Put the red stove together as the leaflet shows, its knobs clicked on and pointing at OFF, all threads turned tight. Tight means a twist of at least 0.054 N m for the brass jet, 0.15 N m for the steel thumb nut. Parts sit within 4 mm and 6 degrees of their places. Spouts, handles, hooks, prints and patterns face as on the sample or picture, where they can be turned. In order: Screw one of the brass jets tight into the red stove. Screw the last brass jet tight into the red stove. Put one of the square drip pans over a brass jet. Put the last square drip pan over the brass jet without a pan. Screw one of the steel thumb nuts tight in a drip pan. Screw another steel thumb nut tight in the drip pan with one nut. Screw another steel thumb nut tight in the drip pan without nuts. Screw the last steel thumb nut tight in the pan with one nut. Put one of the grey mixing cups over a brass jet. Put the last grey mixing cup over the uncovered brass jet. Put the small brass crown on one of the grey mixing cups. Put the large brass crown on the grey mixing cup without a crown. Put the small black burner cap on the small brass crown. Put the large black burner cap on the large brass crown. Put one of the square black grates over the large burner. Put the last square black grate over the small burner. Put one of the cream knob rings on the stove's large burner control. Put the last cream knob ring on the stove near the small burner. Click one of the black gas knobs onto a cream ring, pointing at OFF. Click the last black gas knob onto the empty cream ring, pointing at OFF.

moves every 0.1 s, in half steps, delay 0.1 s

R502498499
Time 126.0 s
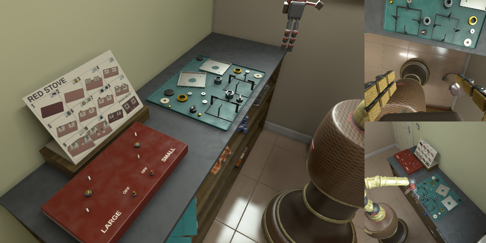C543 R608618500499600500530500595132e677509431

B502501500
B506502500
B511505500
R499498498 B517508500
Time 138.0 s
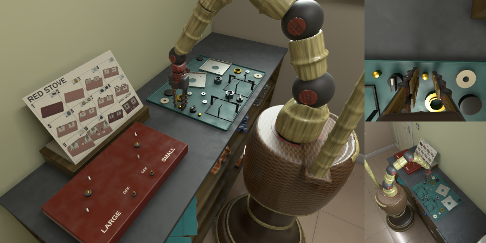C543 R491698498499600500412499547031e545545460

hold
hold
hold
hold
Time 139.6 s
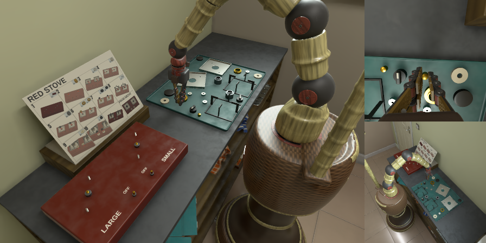C543 R491688497499600500410499543013e549539456

R462446385500432500500
R457460379499430498500
R454470379499428498500
R449470382497428499500
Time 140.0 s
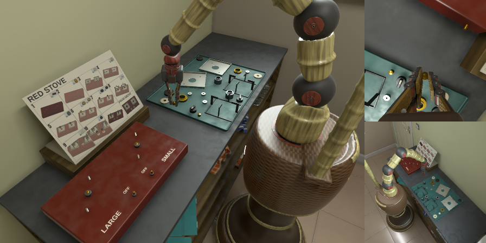C543 R484676475499600501400499498013e551532443

R445470384497428499500
R441470384498430501500
R437470386497430502500
R435472390496430500500
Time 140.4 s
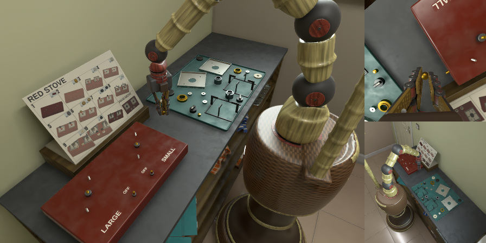C543 R472670450500600501414501449013e548530430

R433474398497432499500
R433478407498438501500
R442488421498446501500
R450496435498454501500
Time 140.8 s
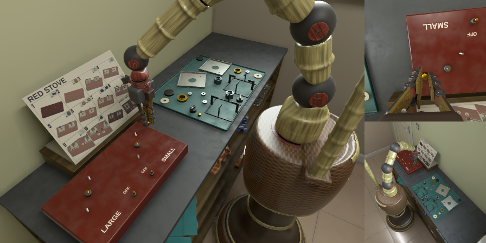C543 R458665428500600501448501415013e542532421

R464510451498464501500
R474518469497472502500
R488518484498482501500
R495510496499490503500
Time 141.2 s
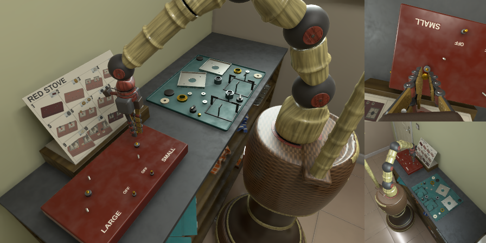C543 R449667417500600500474500403013e536536416

R503504501
hold
hold
hold
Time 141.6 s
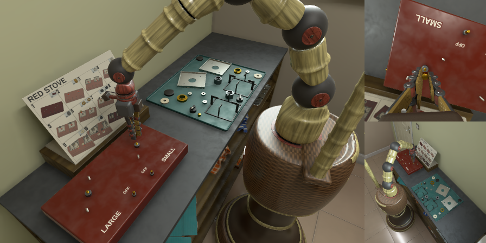C543 R449669416499600500478500402013e535537416

hold
hold
hold
R502496503
hold
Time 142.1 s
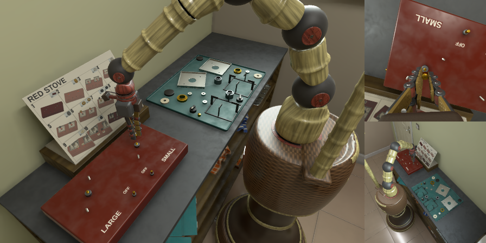C543 R449669416499600500478500402013e535537416

hold
hold
R504504500500494500500
R504512500500490500500
R504518500
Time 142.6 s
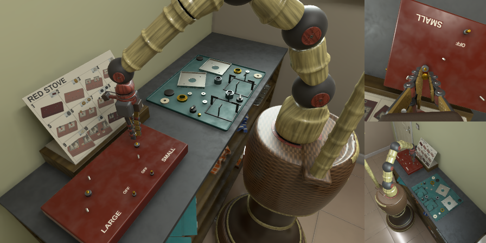C543 R448669416499600500480500402013e535538416

R503520501
R504520502
R504518502
R503514501
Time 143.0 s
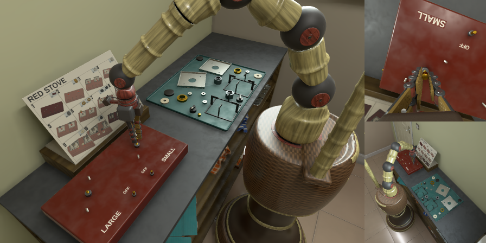C543 R449674416499600500482500402013e533540416

R503512501
R503510501
R503506501
R503502501
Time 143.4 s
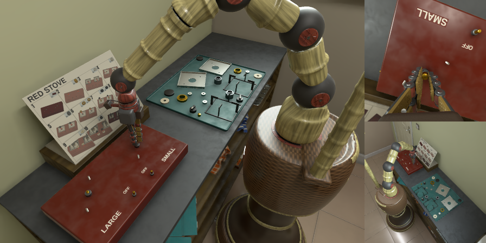C543 R449678416499600500482500402013e531541416

hold
hold
R503500501500546500500
R504500502500594500500
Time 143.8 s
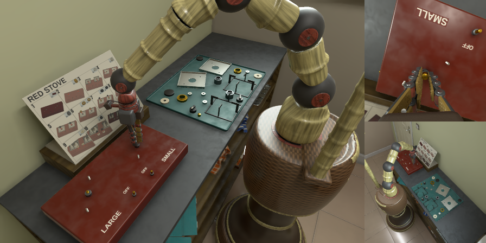C543 R449678416499600500482500402013e531542416

R504500502500616500500
R504500502500618500500
R504500502500618500500
R504500502500618500500
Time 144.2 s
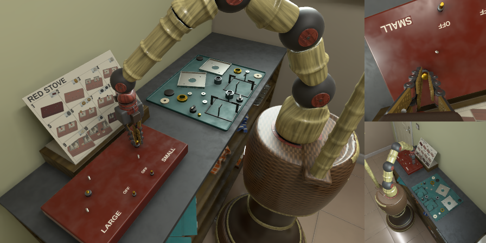C543 R449678416500600500420500440013e531542416

R505500501501618502500
R504500500501618502500
R504498500500618500500
R504498500498616501500
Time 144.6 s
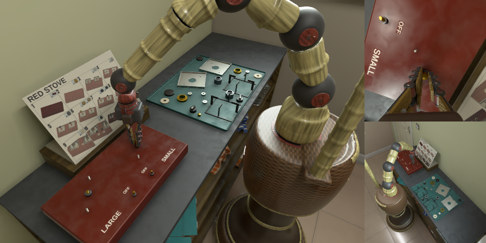C543 R449678416499600500402499520013e531542416

R504498500498616501500
R504498500500616500500
R504498500500618500500
R504498500498618501500
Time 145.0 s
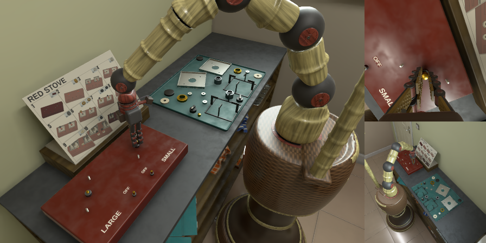C543 R449678416499600500450499587013e531542416

R503498501498616501500
R503498501500616500500
R503498501500618500500
R503498501498618501500
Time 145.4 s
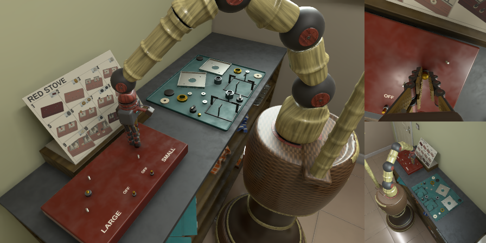C543 R449678416499600500533500595013e531542416

R503498501498616501500
R503498501500616500500
R503498501501616502500
R503498501501616502500
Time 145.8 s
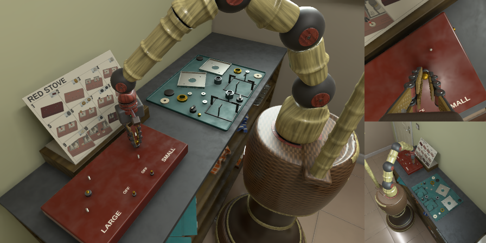C543 R449678416500600500593500538013e531542416

R503498501500616500500
R503498501500618500500
R503498501501618502500
R503498501501616502500
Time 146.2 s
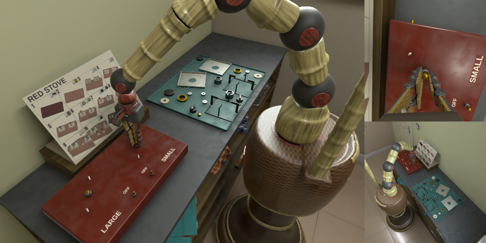C543 R449678416500600500589500455013e531542416

R503498501500616500500
R504498502500610500500
R504496502501570502500
R504496502501526502500
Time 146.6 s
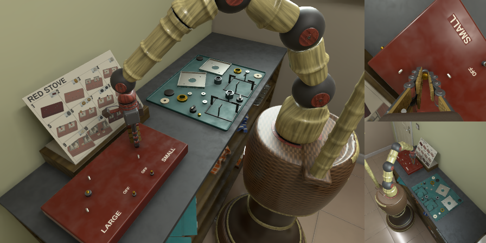C543 R449678416500600500527500404013e531542416

Re484502500
R504496502500500500500
hold
R504496502500500500515
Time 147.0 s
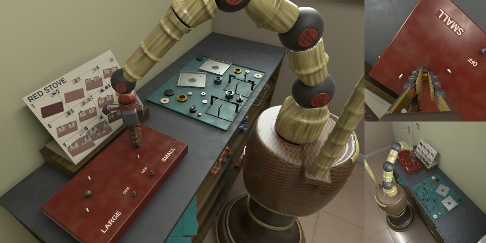C543 R449678416499600500516500401013e531541416

hold
hold
hold
hold
hold
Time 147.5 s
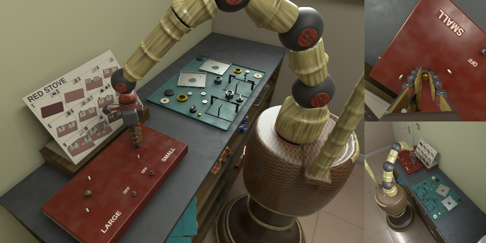C543 R449678416499600500515500401020e531541416

R500496500
hold
R503496501500492500500
R503496501500452500500
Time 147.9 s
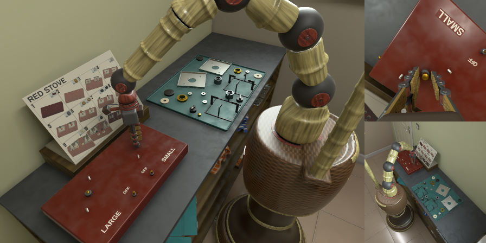C543 R449678416499600500516500401028e531542416

R503496501500410500500
R503496501500388500500
R503496501500384500500
R501496502500384500500
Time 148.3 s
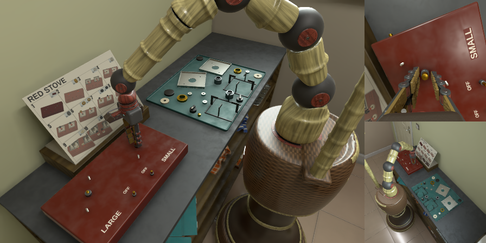C543 R449678416500600500572500431028e531542416

R502496503500384500500
R504496502500382500500
R503496501500382500500
R503496501499384498500
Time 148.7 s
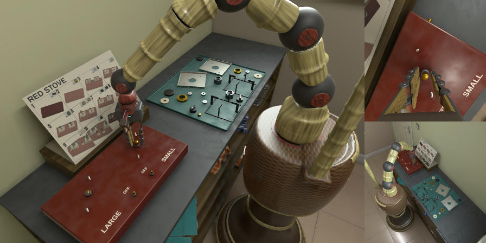C543 R449678416499600500600501509028e531541416

R503496501499384498500
R503498501500384500500
R504496502498384501500
R504496502500384500500
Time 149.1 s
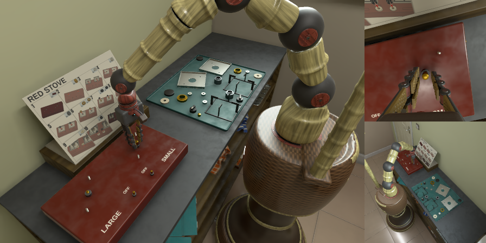C543 R449678416499600500559500580028e531542416

R501496502500384500500
R503498501500382500500
R503498501500382500500
R503496501500384500500
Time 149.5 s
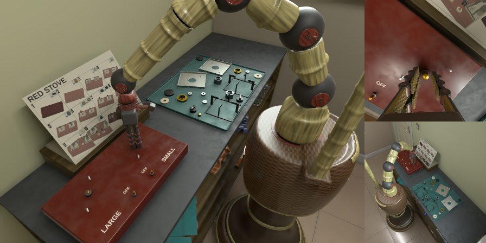C543 R449678416499600500478500598028e531542416

R503496501500384500500
R503496501500384500500
R504496502500384500500
R503496501500384500500
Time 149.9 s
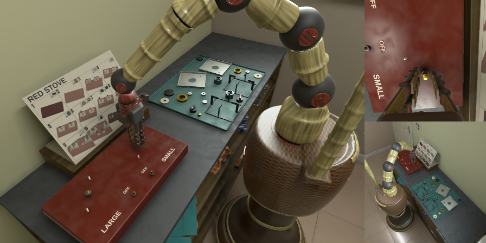C543 R449678416499600500413499549028e531542416

R503498501500384500500
R503498501500384500500
R504496502500382500494
R504496502500382500500
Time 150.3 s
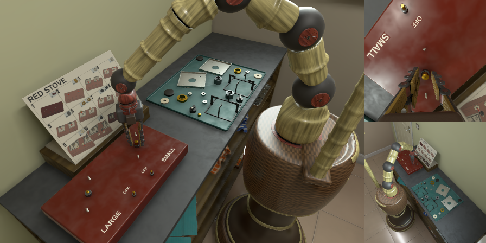C543 R449678416499600500406499467028e531542416

R503496501500384500500
R503496501500384500500
R503496501500392500500
R503496501500430500475
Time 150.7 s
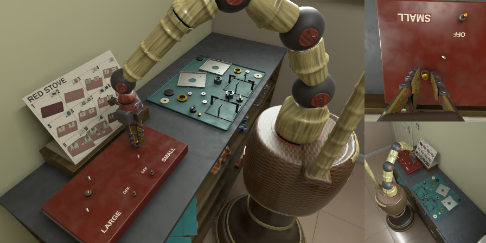C543 R449678416499600500463500407022e531542416

hold
hold
hold
hold
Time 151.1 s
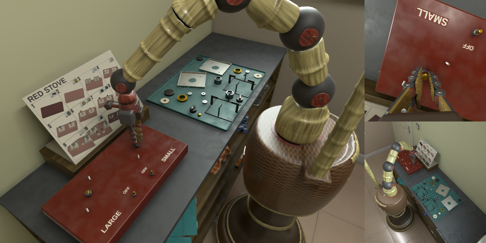C543 R449678416499600500483500402014e531542416

hold
hold
R504496502500508500500
R504496502500546500500
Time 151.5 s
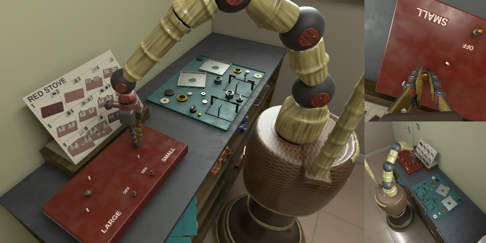C543 R449678416499600500482500402013e531542416

R504496502500590500500
R504496502500612500500
R504496502500616500500
R504496502500616500500
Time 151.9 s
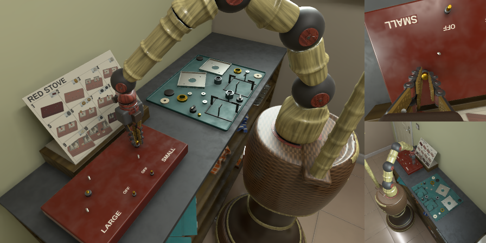C543 R449678416499600500427499432013e531542416

R504496502500616500500
R504496502500618500500
R504496502500618500500
R505496501500616500500
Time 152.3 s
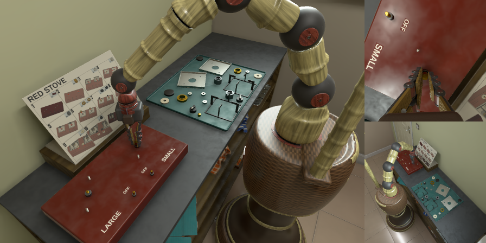C543 R449678416499600500401499510013e532542416

R505496501500616500500
R505496501500618500500
R505496501499618498500
R505496501499616498500
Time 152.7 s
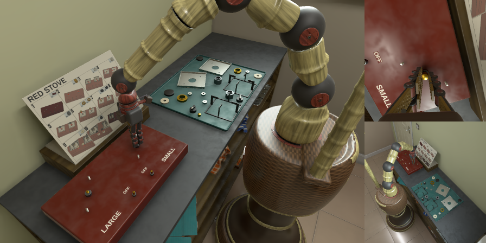C543 R449678416499600500442499581013e532542416

R504496500500616500500
R504496500500616500500
R504496500500618500500
R504496500498618501500
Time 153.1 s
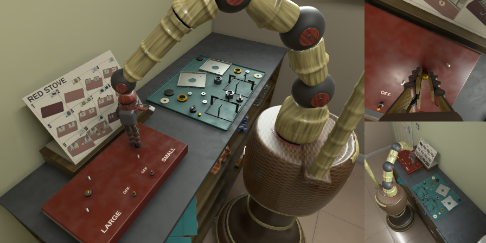C543 R449678416499600500522500597013e532542416

R504496500498616501500
R503496501498616501500
R503496501498616501500
R503496501498616501500
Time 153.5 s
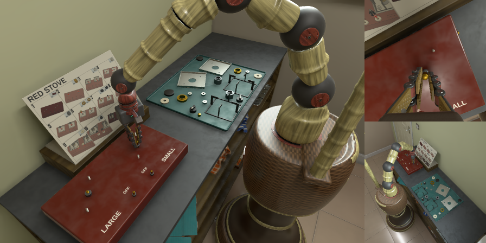C543 R449678416499600500588500547013e532542416

R503496501498616501500
R503496501498618501500
R503496501501618502500
R503496501501616502500
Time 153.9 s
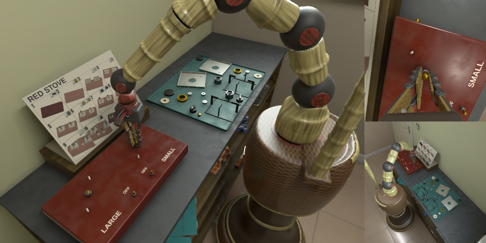C543 R449678416500600500594500465013e531542416

R503496501501616502500
R503496501501616502500
R503496501501610502500
R503496501501570502500
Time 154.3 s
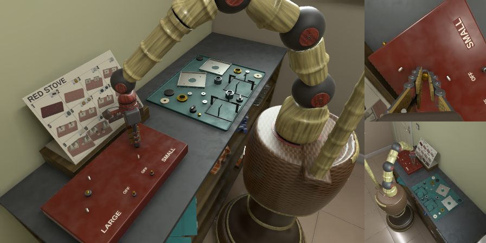C543 R449678416500600500536500407013e531542416

R504496502501526502500
Re484502500
hold
hold
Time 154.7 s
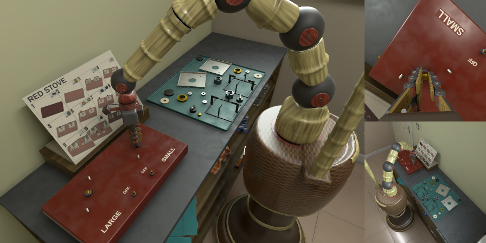C543 R449678416499600499516500401013e531542416

R504496502500500500515
hold
hold
hold
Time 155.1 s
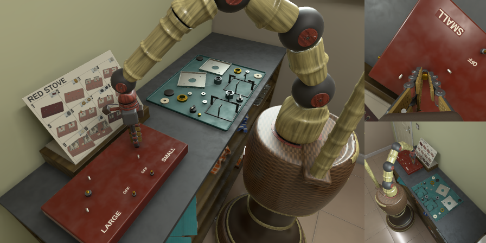C543 R449678416499600499516499401014e531542416

hold
hold
R500498500500492500500
R500498500500452500500
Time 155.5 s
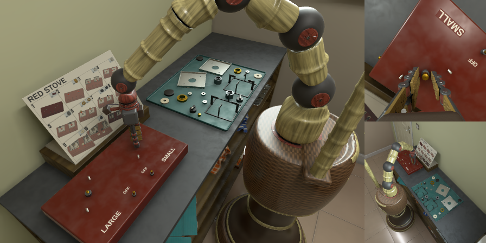C543 R449678416500600500516500401028e531542416

R503496501500410500500
R504496502500388500500
R504496502500384500500
R503496501500384500500
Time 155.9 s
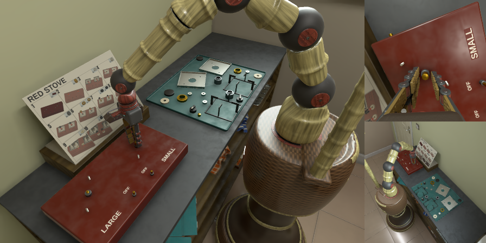C543 R449679416500600500572500431028e531542416

R503496501498384501500
R503496501498384501500
R504496502500384500500
R503496501500384500500
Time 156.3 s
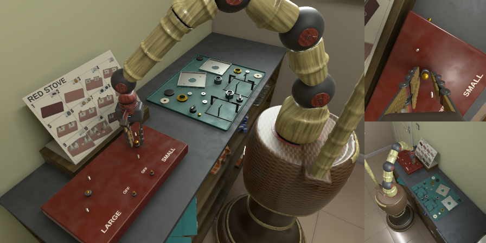C543 R449678416499600500600501508028e531542416

R503498501500382500500
R503498501500382500500
R503496501500384500500
R503496501500384500500
